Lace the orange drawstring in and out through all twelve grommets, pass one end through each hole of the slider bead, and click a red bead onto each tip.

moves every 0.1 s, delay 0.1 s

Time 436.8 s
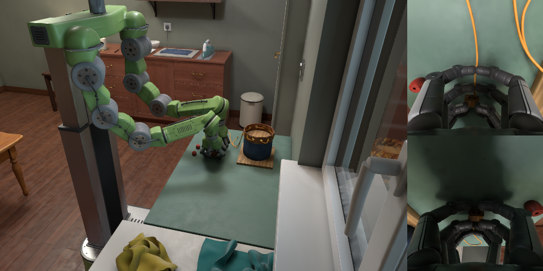C529 R516704570509593535403501525012t519486631i518514630m482513630r482487630e435655531 L522706586500600502597500474000t518507631i518494631m482493631r482508631e449654609

L496499490
Rm500503503 L497499492
Rr500501499 L498500496
hold
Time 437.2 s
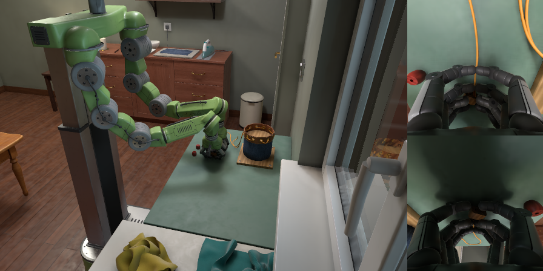C529 R516705570509593535403501525012t519486631i518514630m482513630r482485632e436655531 L520706583500600502597500474000t518507631i518494631m482493631r482508631e449654608

hold
Li500516489m500517489
Lt500492494i500512491m500512491r500487491
Rm500504504 Lt500500498i500501497m500502497r500497497
Lt500506499i500493499m500495499r500505499
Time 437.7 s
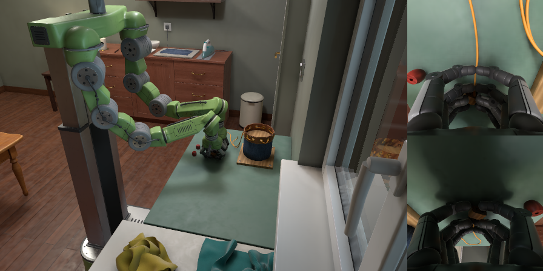C529 R516705570509593535403501525012t519486631i518514630m482513630r482486631e436655531 L520706582500600502597500474000t518507631i518494631m482493631r482508631e449654608

Lt500507500i500491500m500493500r500507500
Lt500507501m500493501r500508501
Lt500503501i500496501m500496501r500504501
Lm500499500r500501500
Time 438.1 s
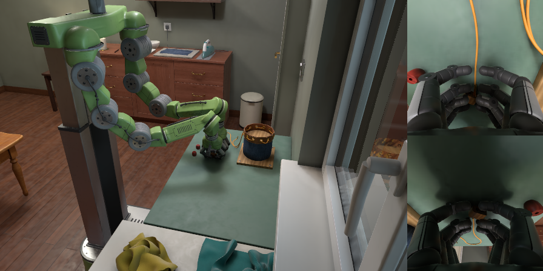C529 R516704570509593535403501525012t519486631i518514630m482513630r482486631e436655531 L520706582500600502597500474012t518514631i518486630m482486630r482514631e449654608

Rm500504504
L500500503
Rm500505504 L501501507
L502501509
Rm500505503 L502501509
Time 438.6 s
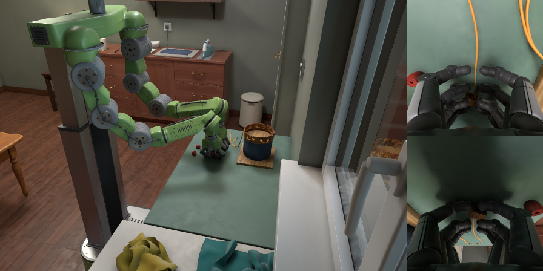C529 R516704570510593535403501525012t519486631i518514630m482513631r482486631e436655531 L521706583500600502597500474013t518514631i518486630m482486630r482515631e449654609

L501500506
hold
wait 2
Rm500505504 Lt500494500i500505500m500505500r500495500
hold
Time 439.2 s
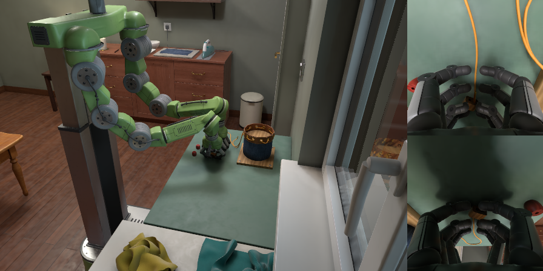C529 R516704570509593535403501525012t519486631i518514630m482514630r482486631e436655531 L521707586500600502597500474013t518514631i518486630m482486630r482515631e449654609

Li500505500m500505500r500495500
Lt500496500i500505500m500505500r500495500
Rm500506504 Lt500496500i500505500m500505500r500495500
Lt500496500i500505500m500505500r500495500
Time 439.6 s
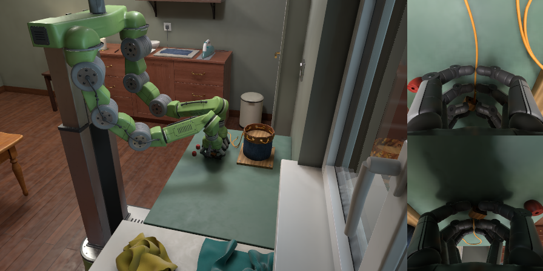C529 R516704570509593535403501525012t519486631i518514630m482514630r482486631e436655531 L521707586500600502597500474001t518508631i518491631m482491631r482509631e449654609

Lt500495500i500505500m500505500r500495500
Lt500495499i500506499m500506499r500494499
Lt500499499i500502499m500502499r500496499
Lt500496496i500507496m500506496r500494496
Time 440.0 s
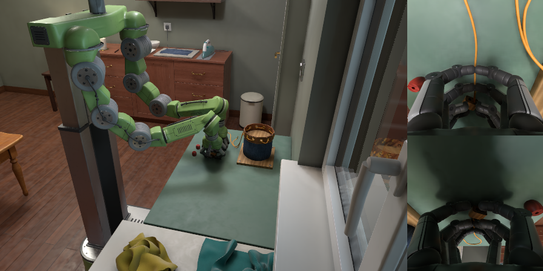C529 R516704570510593535403501525012t519486631i518514630m482514630r482486631e436655531 L521706586500600502597500474000t518505633i518493633m482494632r482506633e449654609

Lt500494495i500509494m500508494r500492494
L499501500m500509495
Li500508495
L499501499
L498500496
L497500492
L497499491
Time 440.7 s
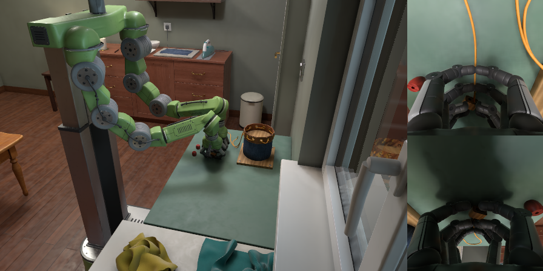C529 R516704570510593535403501525012t519486631i518514630m482514630r482486631e436655531 L521706585500600502597500474000t518506632i518494632m482494632r482506632e449654609

L497499492
L498499495
Rm500506504
L499499499
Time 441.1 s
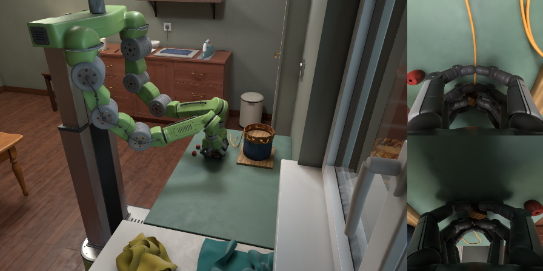C529 R516704570509593535403501525012t519486631i518514630m482514631r482486631e436655531 L520706582500600502597500474000t518506632i518494632m482494632r482507632e449654608

hold
hold
hold
hold
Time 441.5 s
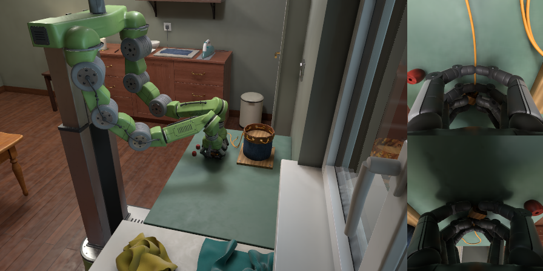C529 R516704570510593535403501525012t519486631i518514630m482514631r482486631e436655531 L520706582500600502597500474000t518506632i518494632m482494632r482507632e449654608

hold
hold
hold
hold
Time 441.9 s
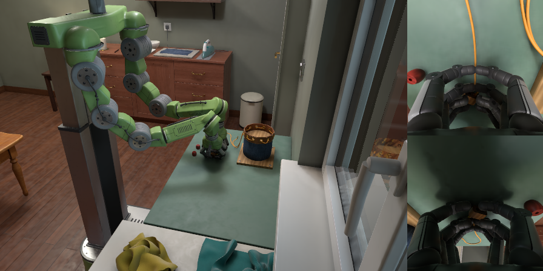C529 R516704570510593535403501525012t519486631i518514630m482514631r482486631e436655531 L520706582500600502597500474000t518506632i518494632m482494632r482507632e449654608

hold
L500500503
L501500506
L501499507
L501499508
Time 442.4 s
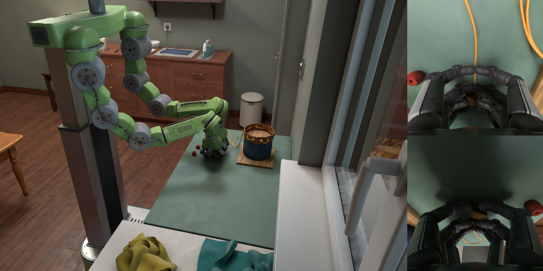C529 R516704570510593535403501525012t519486631i518514630m482514631r482486631e436655531 L521706583500600502597500474000t518506632i518494632m482494632r482507632e449654609

L501500508
L501500507
L501499507
L501499506
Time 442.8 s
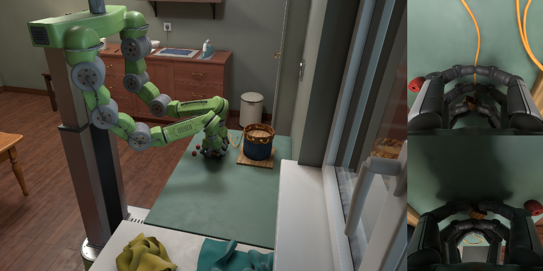C529 R516704570510593535403501525012t519486631i518514630m482514631r482486631e436655531 L521706586500600502597500474000t518506632i518494632m482494632r482507632e449654609

L501500504
hold
hold
L499499501
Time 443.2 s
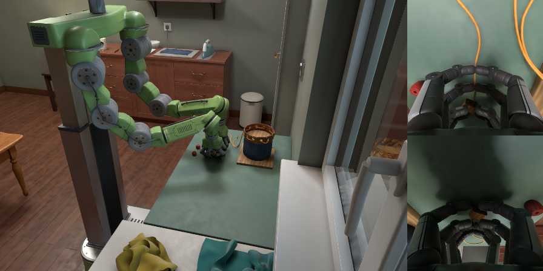C529 R516704570510593535403501525012t519486631i518514630m482514631r482486631e436655531 L522706588500600502597500474000t518506632i518494632m482494632r482507632e449654610

hold
hold
hold
hold
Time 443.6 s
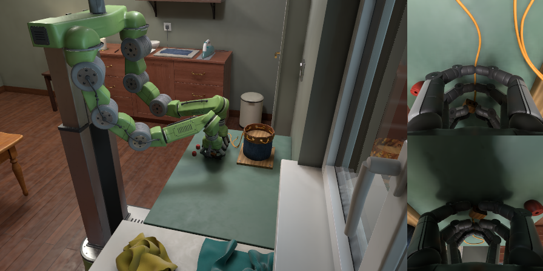C529 R516704570510593535403501525012t519486631i518514630m482514631r482486631e436655531 L522706588500600502597500474000t518506632i518494632m482494632r482507632e449654610

L501500504
L502500509
L502499512
L502499513
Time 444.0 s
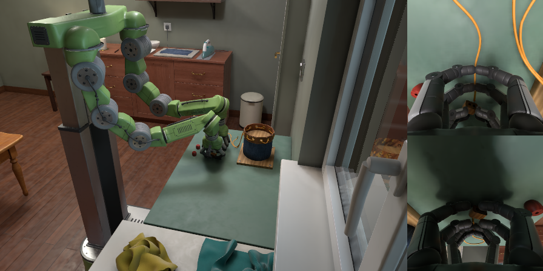C529 R516704570510593535403501525012t519486631i518514630m482514631r482486631e436655531 L523706590500600502597500474000t518506632i518494632m482494632r482507632e449654610

L503499512
L503500511
L501500506
hold
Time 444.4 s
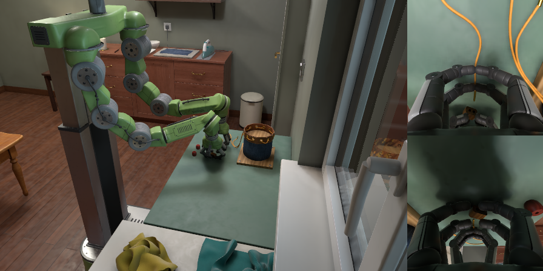C529 R516704570510593535403501525012t519486631i518514630m482514631r482486631e436655531 L524706595500600501597500474000t518506632i518494632m482494632r482507632e449654612

hold
Lt500494496m500508495
Lt500497496i500505496m500505496r500495496
Lt500504498i500497498m500497498r500502498
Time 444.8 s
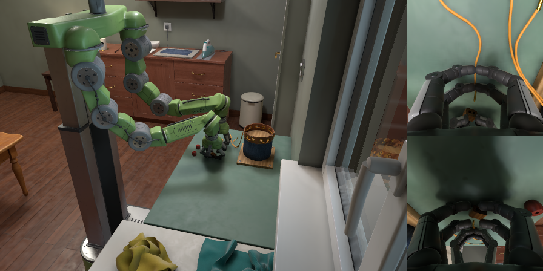C529 R516704570510593535403501525012t519486631i518514630m482514631r482486631e436655531 L524706595500600502597500474000t518506632i518494632m482494632r482507632e449654612

Lt500509499i500492499m500492499r500508499
Lt500509500i500490500m500491500r500509500
Lt500506500i500493500m500493500r500507500
hold
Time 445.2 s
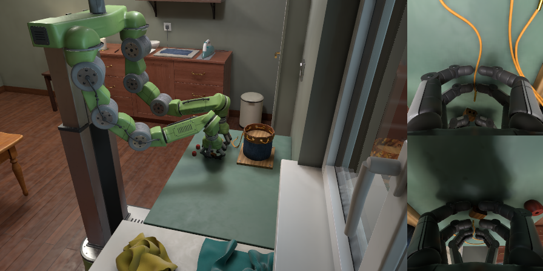C529 R516704570509593535403501525012t519486631i518514630m482514631r482486631e436655531 L524706595500600502597500474010t518513631i518488631m482488631r482512631e449654612

Li500499500
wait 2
L499500500
L499501500
L499502500
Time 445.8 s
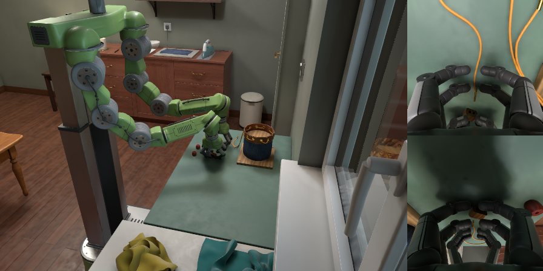C529 R516704570509593535403501525012t519486631i518514630m482514631r482486631e436655531 L524706595500600502597500474015t518516631i518485630m482485630r482515630e449654612

hold
hold
hold
L499499496500503500500
L500499493499505500500
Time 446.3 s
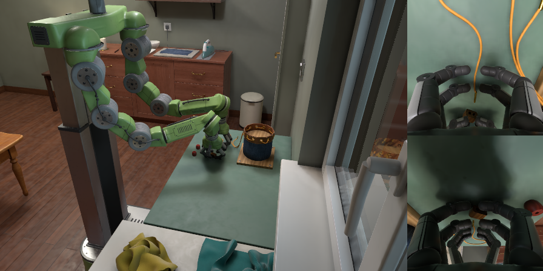C529 R516704570510593535403501525012t519486631i518514630m482514631r482486631e436655531 L524707595500600502597500474015t518516631i518485630m482485630r482515630e449654612

L500499491499506500500
L499499491499506500500
L499501494
Rm500506504 L500503498
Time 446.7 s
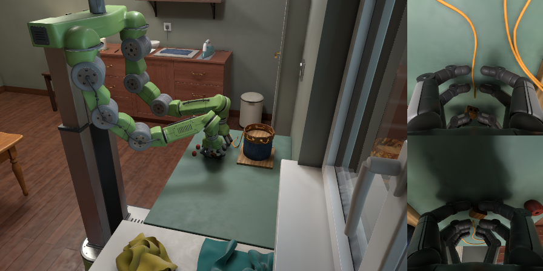C529 R516704570509593535403501525012t519486631i518514630m482514631r482486631e436655531 L524707592500600501594500466015t518516631i518485630m482485630r482515630e450654611

L500503500
L499503500m500500501
Rm500506504 Lr500501501
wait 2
L499501500i500500501
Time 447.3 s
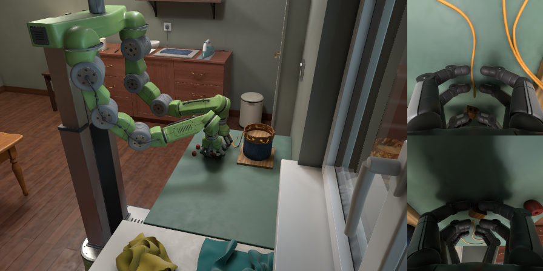C529 R516704570510593535403501525012t519486631i518514630m482515631r482486631e436655531 L524707592500600500594500466015t518515630i518485630m482485630r482515630e450654611

L499499499t500501501
Rm500505504 L499501499r500501501
L499502499m500499501r500501501
hold
Rm500504504
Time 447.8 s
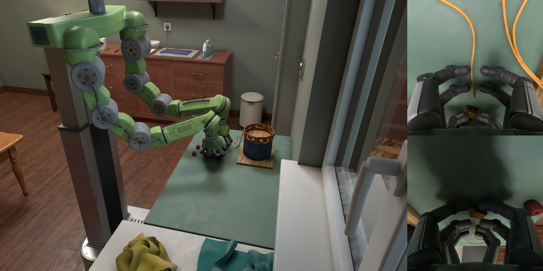C529 R516704570510593535403501525012t519486631i518514630m482515631r482486631e436655531 L524707592500600500594500466015t518516631i518485631m482485631r482515631e450654611

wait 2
Lt500495500i500505500m500505500r500495500
Rm500504503
Lt500495500i500505500m500505500r500495500
Lt500496500i500505500m500505500r500495500
Li500505500m500505500r500495500
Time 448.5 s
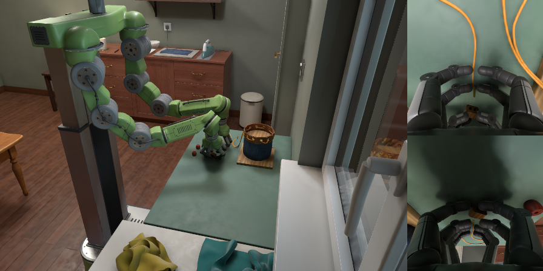C529 R516704570510593535403501525012t519486631i518514630m482515631r482486631e436655531 L524707591500600500594500466006t518511630i518489630m482489630r482511630e450654611

Rm500503503 Lt500497500i500505500r500495500
Lt500497500i500505500m500504500r500498500
Lt500496500i500505500m500499500r500501500
Lt500496500i500505500
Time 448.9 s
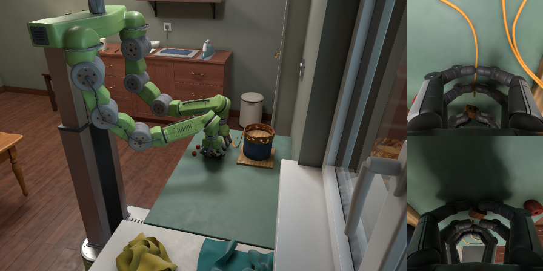C529 R516704570510593535403501525012t519486631i518514630m482515631r482486631e436655531 L524707591500600500594500466000t518508631i518494631m482492631r482508631e450654611

Lt500499499i500502499m500501499r500499499
Rm500503503 Lt500497498i500505497m500505498r500495498
Lt500496497i500506496m500507497r500494497
hold
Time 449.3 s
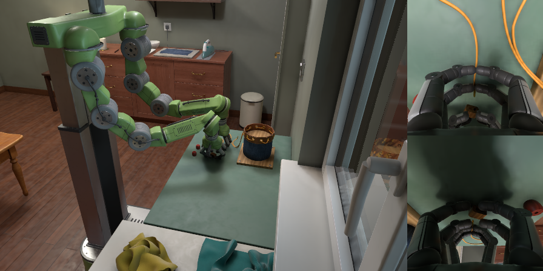C529 R516704570510593535403501525012t519486631i518514630m482515631r482486631e436655531 L524707591500600501594500466000t518508631i518494631m482492630r482508630e450654611

hold
hold
hold
L499499501t500495497i500508496m500507497r500493497
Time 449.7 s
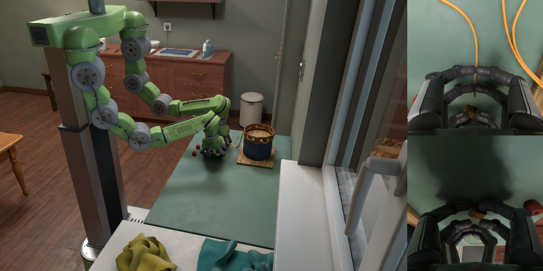C529 R516704570510593535403501525012t519486631i518514630m482515631r482486631e436655531 L524707591500600500594500466000t518508631i518494631m482493630r482508630e450654611

Rm500502503 L499496502t500493496i500511494m500510495r500490495
L499493502t500493495i500511493m500511494r500489494
Rm500502502 L500492503t500492495i500512492m500512493r500488493
L501492504t500491494i500513491m500513492r500487492
